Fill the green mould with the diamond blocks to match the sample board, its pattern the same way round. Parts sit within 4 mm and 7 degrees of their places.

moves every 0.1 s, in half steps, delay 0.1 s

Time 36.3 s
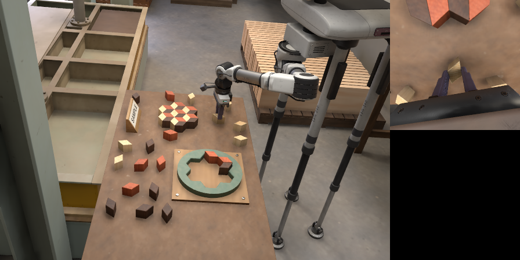C537 R548746608501600500485500599030e613667549

R501468498500502500500
R500442487500510500500
R500422474500518500500
R497422452501528498500
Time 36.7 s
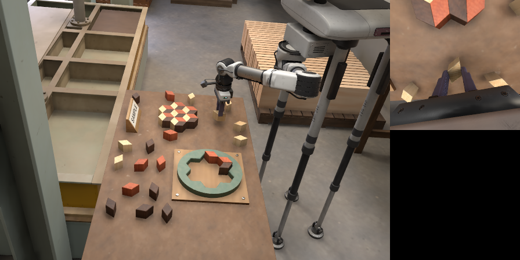C537 R548740607501600500488500599030e615664550

R495436431501536498500
R493462411500538500500
R492486398500540500500
R492498393500540500500
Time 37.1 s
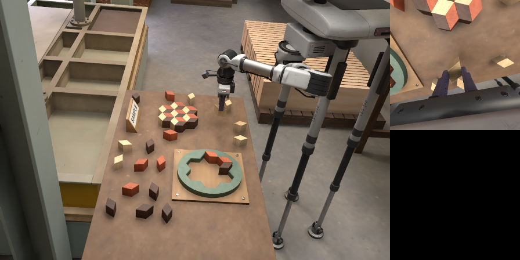C537 R546726593501600501511499599030e625664550

R491502390500540500500
R490502391497540500500
R492500393497540500500
R492500393499540502500
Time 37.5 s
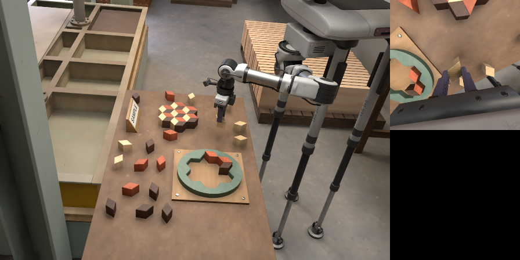C537 R544726571501600501539499592030e631671548

R492500393500540500500
R490502391498540499500
R489502393497540500500
R489502396499540502500
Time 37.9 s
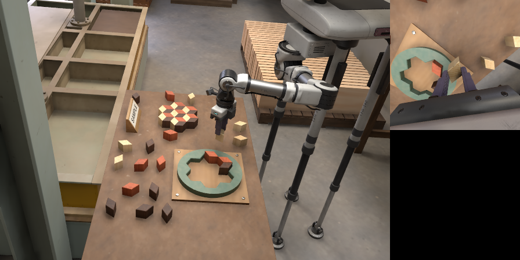C537 R542726548501600501564499577030e631675548

R492504403499540502500
R494518420499536502500
R494530440497528500500
R495528464498518499500
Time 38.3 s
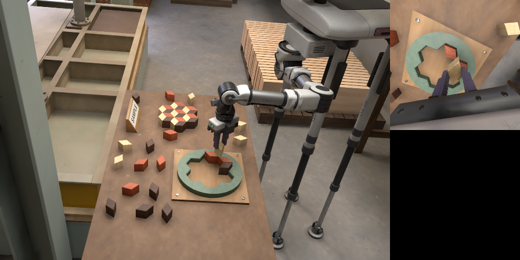C537 R541728528500600501582499557030e628678547

R496518482498510499500
R498510493
hold
hold
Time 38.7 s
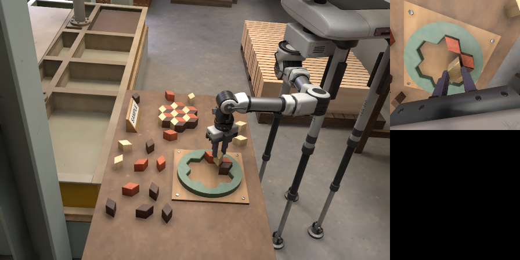C537 R540733523501600500587499549030e626681546

hold
R502502501
R500506503
R499510502
R497510500
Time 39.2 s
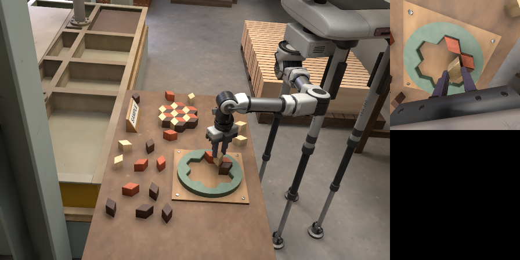C537 R540733523501600499587499549030e626681546

R500510500
R500510500
R502510501
R503510502
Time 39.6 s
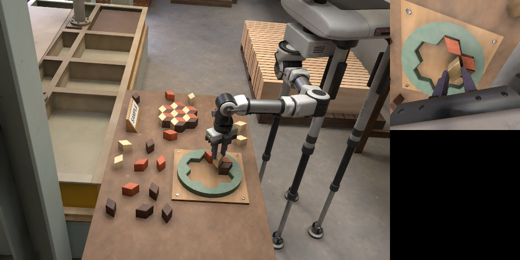C537 R540735523501600500587499549030e626682546

R508508503
R508508503
R506508505
R505508504
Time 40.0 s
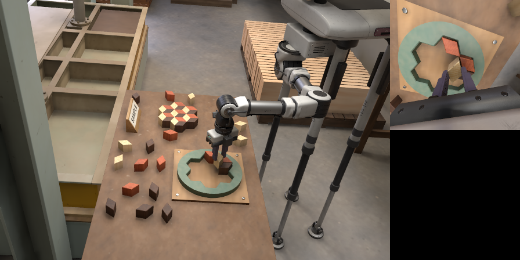C537 R541737524501600499587500549030e628683546

R505508504
R503510502
R502510501
R500510500
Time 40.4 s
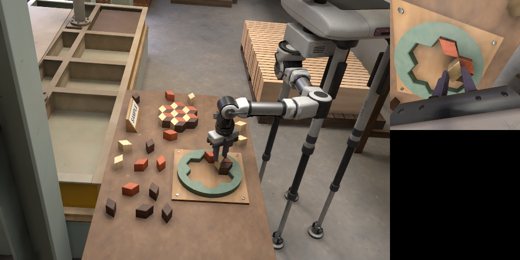C537 R542739525501600499587499549030e629684546

R498510499
R497510498
R497508498
R498506499
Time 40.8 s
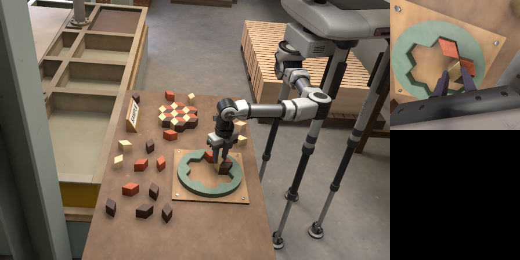C537 R541741524501600500587499549030e629685546

R500504500498498499510
hold
R500500500500500500500
R500498500
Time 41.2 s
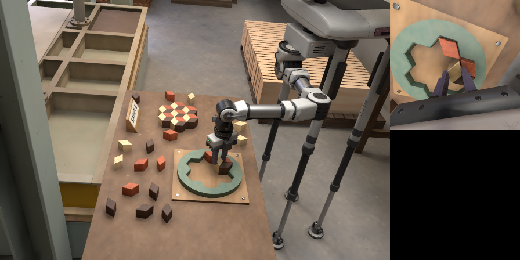C537 R541742524501600499587499550030e628685546

hold
hold
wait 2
R499492502
R498482506
